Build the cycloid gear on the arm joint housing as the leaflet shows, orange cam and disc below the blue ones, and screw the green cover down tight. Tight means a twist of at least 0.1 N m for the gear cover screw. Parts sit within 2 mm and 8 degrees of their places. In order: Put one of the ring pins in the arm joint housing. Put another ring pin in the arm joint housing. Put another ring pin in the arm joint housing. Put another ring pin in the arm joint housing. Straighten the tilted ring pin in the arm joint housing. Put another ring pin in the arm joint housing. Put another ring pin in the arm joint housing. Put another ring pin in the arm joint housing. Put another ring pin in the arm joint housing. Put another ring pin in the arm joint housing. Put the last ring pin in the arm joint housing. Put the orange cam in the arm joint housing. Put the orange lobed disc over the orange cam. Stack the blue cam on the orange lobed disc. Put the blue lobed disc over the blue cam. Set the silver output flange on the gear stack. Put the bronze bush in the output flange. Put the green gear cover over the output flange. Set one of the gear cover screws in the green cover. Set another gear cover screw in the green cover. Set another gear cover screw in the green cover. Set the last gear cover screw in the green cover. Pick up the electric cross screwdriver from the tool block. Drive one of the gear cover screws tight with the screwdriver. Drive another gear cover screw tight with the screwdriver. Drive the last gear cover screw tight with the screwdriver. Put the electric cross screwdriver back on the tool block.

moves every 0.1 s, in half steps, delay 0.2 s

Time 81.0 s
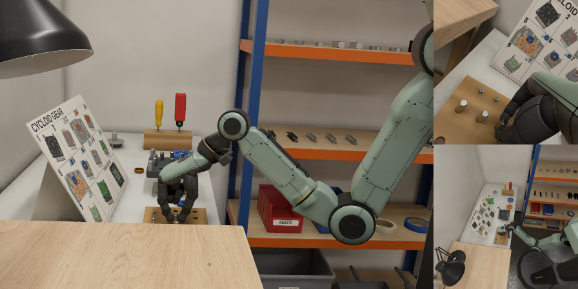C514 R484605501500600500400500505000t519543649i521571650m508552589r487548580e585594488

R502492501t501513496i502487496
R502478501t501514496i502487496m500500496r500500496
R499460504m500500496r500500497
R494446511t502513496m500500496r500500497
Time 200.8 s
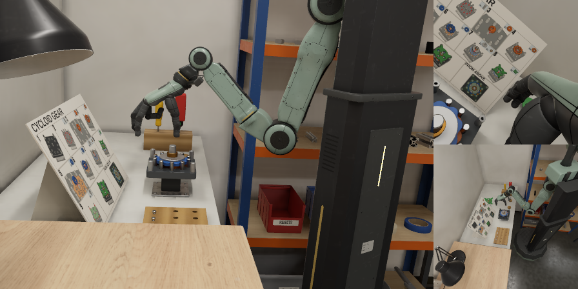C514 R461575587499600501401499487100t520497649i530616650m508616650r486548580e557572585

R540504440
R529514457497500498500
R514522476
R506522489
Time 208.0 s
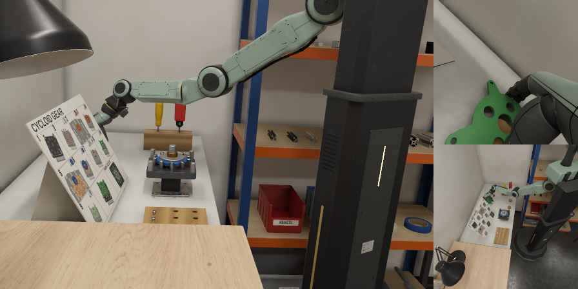C514 R396611624499600500404499472115t519487647i531625649m508623650r486549572e503536609

R503494500
R504490501
R509488505t501507502m500498500
R515488504
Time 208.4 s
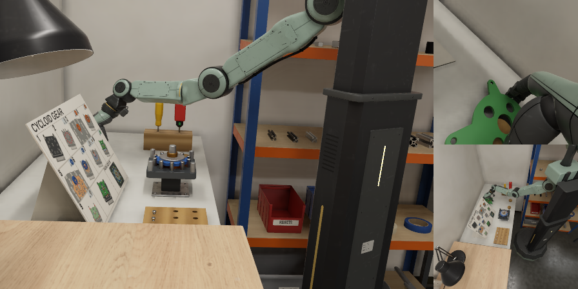C514 R396610624500600500404500472115t520486647i531624649m508624650r486550570e503536609

R519488505
R519490505
R513494503
hold
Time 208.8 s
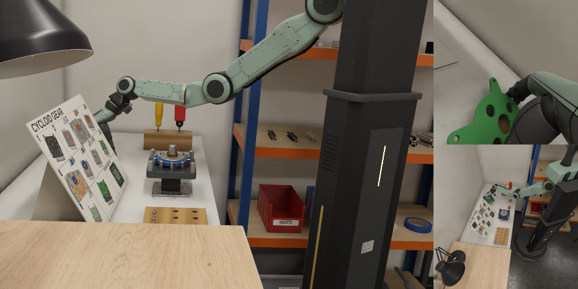C514 R400608625500600500404500472115t520487647i531624649m508623650r486550569e507541608

hold
hold
R502506501
R502512501
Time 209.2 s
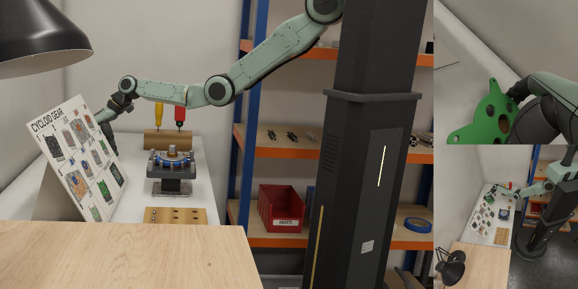C514 R401607625500600500404500472115t520487647i531624649m508623650r486550569e508542608

R500512500t499507502m501499500
R497508500
R500506500
R500504500
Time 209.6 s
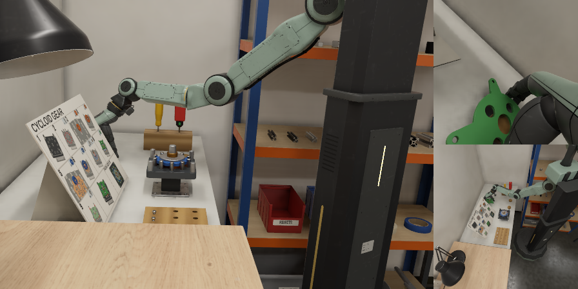C514 R401610626500600500404500472115t520486647i531624649m508623650r486550569e508542609

hold
R500500500
R500498500
R500494500
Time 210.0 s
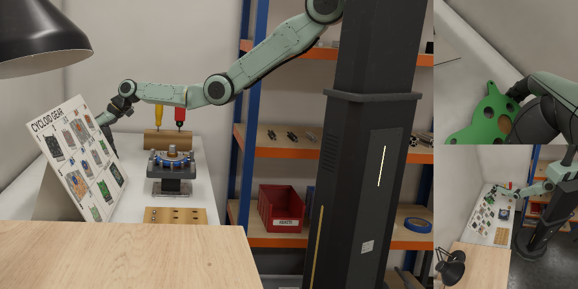C514 R401611626500600500404500472115t519486647i531624649m508623650r486550569e508541609

R500490500
R502488501
R502486501t501507502i499494501
R500486500
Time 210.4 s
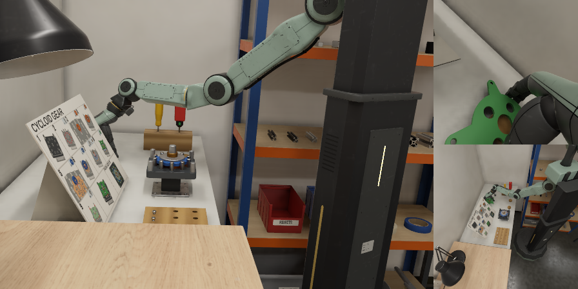C514 R401609626500600500404500472115t519486647i531624649m508623650r486550569e508542609

R500490500
hold
hold
R501486498
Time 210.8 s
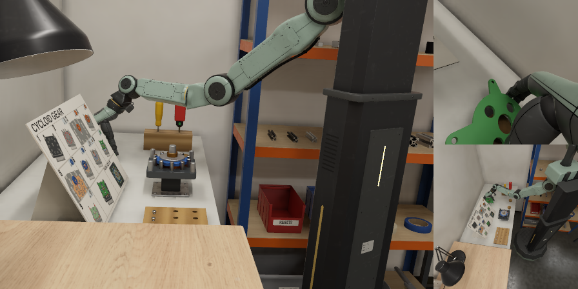C514 R401607626500600500404500472115t520487647i530624649m508623650r486550569e508542608

R504470498
R512456494
R523450490
R537448486500502500500
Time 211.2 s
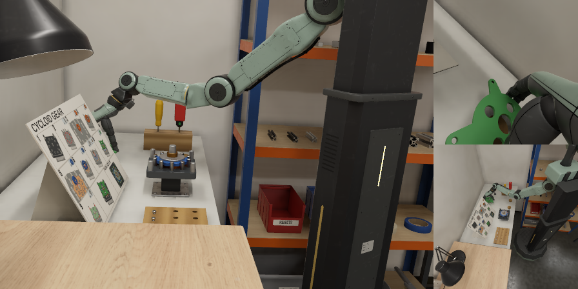C514 R401603625500600500404500472115t520487647i530624649m508623650r486550569e509543608

R549452483501504498500
R560460479503504500500
R569466473503504500500
R576472471501504498500
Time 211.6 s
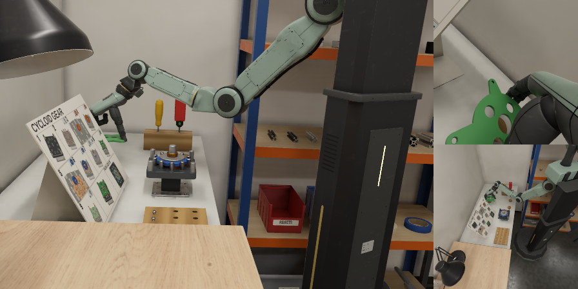C514 R410592622499600501403499474115t520487647i530624649m508623650r486550569e516550605

R583474466501504498500
R589476461501506498500
R590476454501506498500
R588476447501506498500
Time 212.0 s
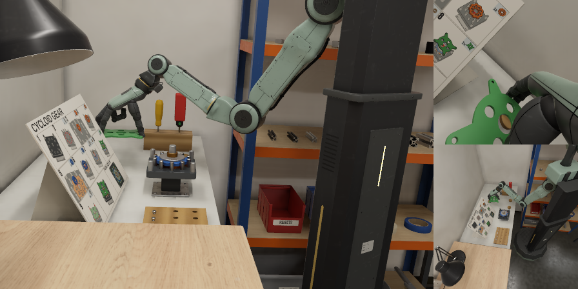C514 R428585615498600503403499478115t520487647i530624649m509623650r486550569e530561599

R583478440501506498500
R580478433502506497500
R574476428502506497500
R569476422501506498500
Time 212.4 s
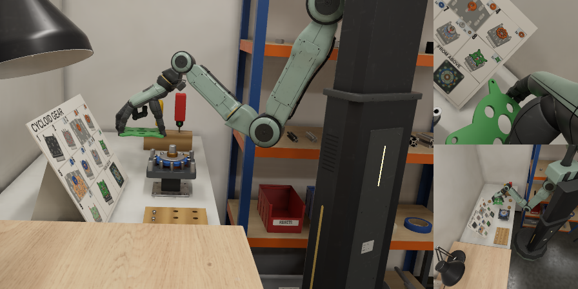C514 R447580603497600505401498483115t520487647i530624649m509623650r486550569e545569592

R563476417501506498500i500495502m499499501
R560478415501504498500
R557482418501504498500
R551490423501504498500
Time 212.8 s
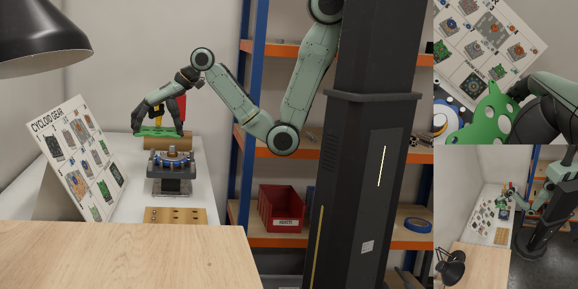C514 R462574586497600507401498488115t520487647i530624649m508623650r486550569e557573584

R543502435
R533514452
R518522471498500499500
R507522488
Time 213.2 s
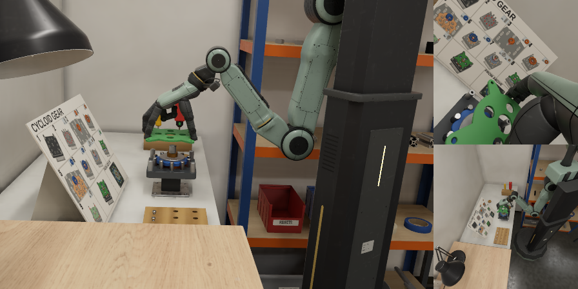C514 R473573570498600509400498490115t520487647i531624649m508623651r486550569e566574581

R502512497
hold
hold
hold
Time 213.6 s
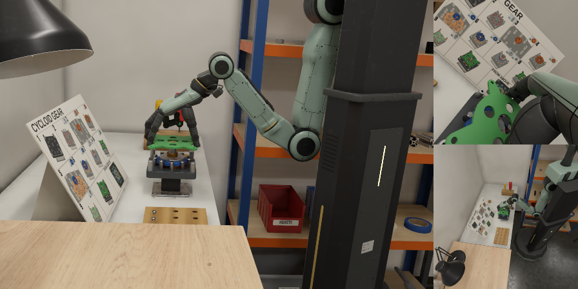C514 R474577568498600508400499490115t520487647i531624649m508623651r486550569e570575581

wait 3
R503500500497500500500
R504504498494500501500
R501508498
R500514500
R500518500
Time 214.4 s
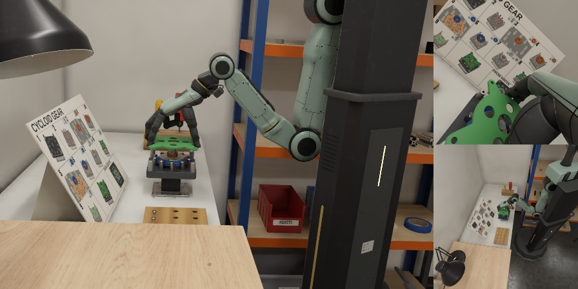C514 R475578567498600506400498490115t520487647i531624649m508623651r486550569e571575581

R502520501
R502518501
R500518500
R500516500
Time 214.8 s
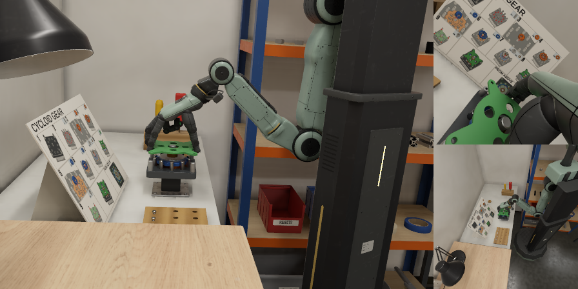C514 R475582568498600506400499490115t520487647i531624649m508623651r486550569e574575581

R500512500
R500510500
R499510502
R499510502
